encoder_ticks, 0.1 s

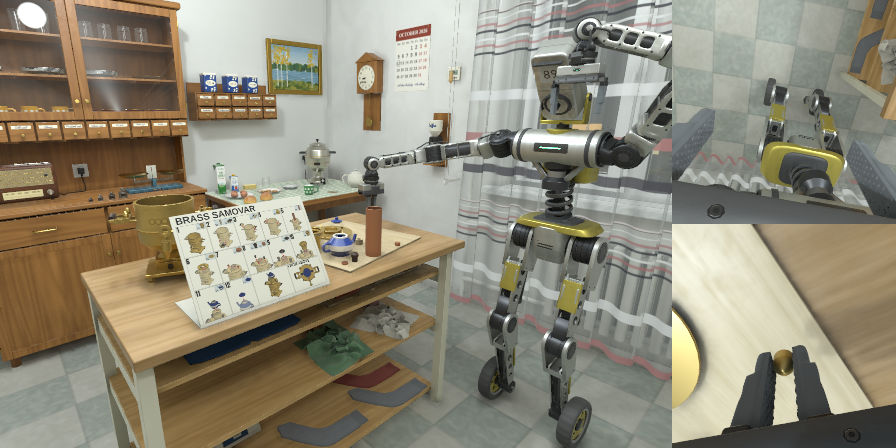R joints 50 73 -51 54 81 -83 76, 393 -630 100, 0 0 -100, -99 15 0, 16. L joints 158 33 -112 94 146 -107 57, 307 148 528, 0 0 -100, 0 -100 0, 110. Torso joints 467. Base. Camera 1572 691 524, -57 -77 -27, -80 60 -1
2616,2879,1463,2662,2973,1099,2913,16,3850,2427,775,3113,3712,834,2702,110,467,0,0,2048

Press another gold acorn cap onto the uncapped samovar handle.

2669,2915,1482,2675,2962,1025,2667,0,3850,2427,775,3113,3712,834,2702,110,467,0,0,2048
